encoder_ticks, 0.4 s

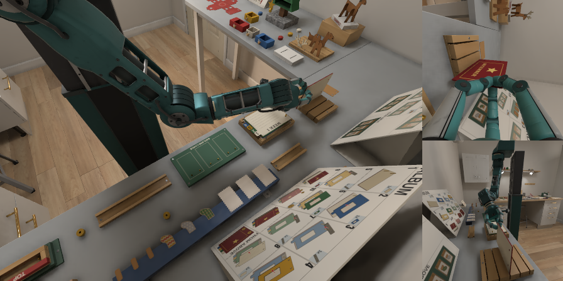R joints -75 26 74 35 -76 -11, 114 625 112, -21 94 -27, 43 33 84, 0, tips 0 -6 151, 5 3 151, -9 5 152. Torso joints 727. Base. Camera 507 119 607, -53 21 -82, 37 93 -1
1190,2345,2894,2441,1182,1922,0,0,-6,151,5,3,151,-9,5,152,727,0,0,2048

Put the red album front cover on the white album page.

1221,2326,3114,2468,995,2033,40,0,21,130,-28,-17,117,27,-15,118,727,0,0,2048
